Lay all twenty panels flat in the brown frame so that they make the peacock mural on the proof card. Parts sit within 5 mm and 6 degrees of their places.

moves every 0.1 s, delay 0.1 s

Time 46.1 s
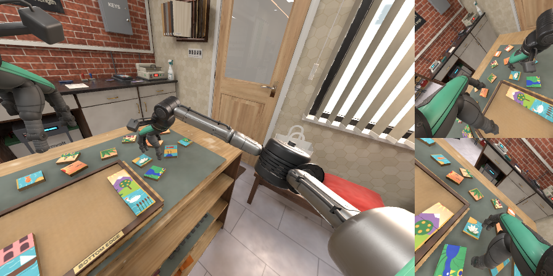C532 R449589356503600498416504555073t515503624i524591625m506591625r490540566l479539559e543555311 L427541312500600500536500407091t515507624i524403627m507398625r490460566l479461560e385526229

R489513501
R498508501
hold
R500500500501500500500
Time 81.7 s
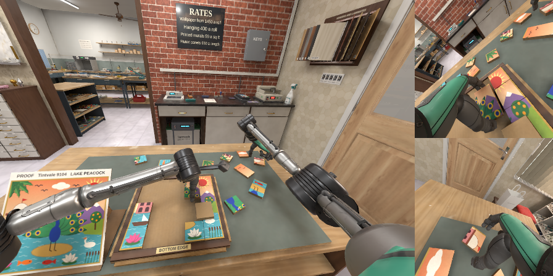C529 R575604397503599516597501476073t515503624i524591625m506591625r490540566l479539560e566565312 L492605343500600499513499401079t515499624i523405626m506405625r490457556l478458552e423558270

R504512503501507500500
R501507501500502500500
hold
hold
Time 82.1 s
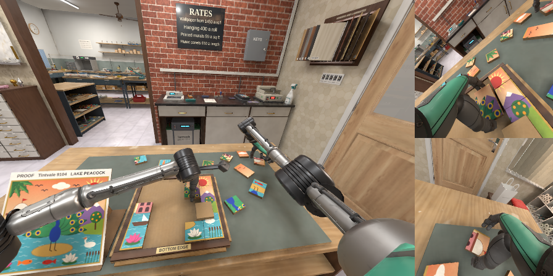C529 R577608398505599516595500470073t515503624i524591625m506591625r490540566l479539560e563563313 L492605343500600499512499401079t515499624i523405626m506405625r490457556l478458552e423558271

hold
hold
L500500500
hold
L501500500
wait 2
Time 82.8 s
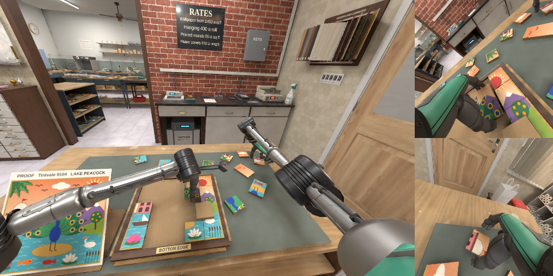C529 R577608398505599516595500470073t515503624i524591625m506591625r490540566l479539560e563563313 L492605343500600499512499401079t515499624i523405626m506405625r490457556l478458552e423558271

hold
L499505499502500496500
L499510499504500493500
L500511499503500494500
L501507500
